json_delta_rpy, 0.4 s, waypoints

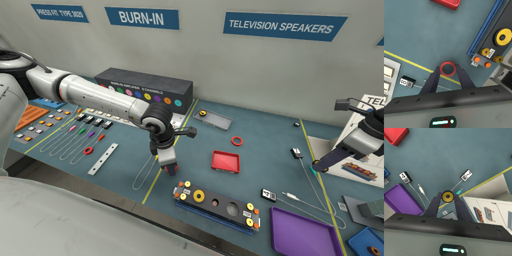R 470 -330 102, 0 0 -100, 75 -66 0, 41. L 339 173 24, 1 0 -100, -84 -55 0, 51. Base. Camera 146 24 498, 64 21 -74, 31 -95 0

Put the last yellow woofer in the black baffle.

{"right": {"position": {"x": -0.2, "y": 0.1, "z": 0.1}, "rotation": {"roll": -0.1, "pitch": -0.1, "yaw": 0.0}, "grip": 0.30}, "left": {"position": {"x": -0.1, "y": 0.1, "z": 81.8}, "rotation": {"roll": 0.1, "pitch": 0.0, "yaw": 0.0}, "grip": 0.35}, "base": {"forward": -0.1, "left": 0.0, "turn_left": 0.0}}
